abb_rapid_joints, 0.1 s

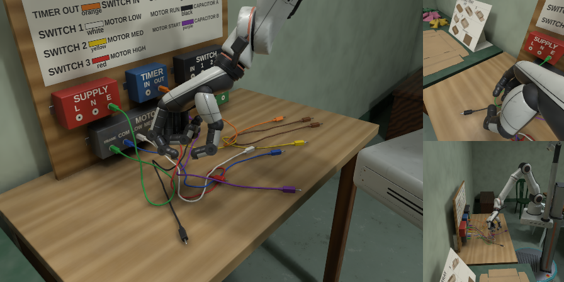R joints -35 22 124 76 36 -92, 380 429 128, -39 25 -89, 62 79 -5, 10, tips 24 44 154, 25 89 157, 9 61 105, -14 57 94, -30 55 85. Torso joints 576. Base. Camera -189 637 497, 79 -37 -48, -44 -90 -4
MoveAbsJ [-35.1,22.4,124.2,76.3,36.1,-92.3], vmax, fine, tool0;
g_MoveTo 10.2;
Set_thumb [23.9,43.9,154.3];
Set_index [25.0,89.3,156.6];
Set_middle [8.7,61.5,104.7];
Set_ring [-14.2,57.5,93.9];
Set_little [-30.1,55.5,84.6];
Set_torso [576.2];
Set_base [0.0,0.0,0.0];

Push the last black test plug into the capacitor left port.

MoveAbsJ [-35.0,27.7,120.4,70.8,42.6,-98.3], vmax, fine, tool0;
g_MoveTo 10.0;
Set_thumb [23.9,44.1,154.2];
Set_index [25.2,89.5,156.8];
Set_middle [8.4,62.0,104.2];
Set_ring [-14.2,57.4,93.4];
Set_little [-30.0,55.5,83.9];
Set_base [0.0,0.1,0.0];
